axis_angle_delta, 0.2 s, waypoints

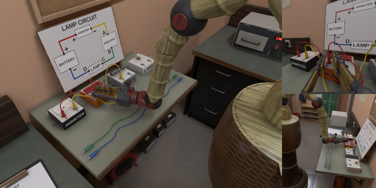R 747 121 75, 91 40 -6, 40 -92 0, 28. Base. Camera 112 548 710, 48 -57 -66, -76 -64 0

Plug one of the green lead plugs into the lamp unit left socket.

position: -0.8 -0.4 0.1
base: 0.0 0.0 0.0
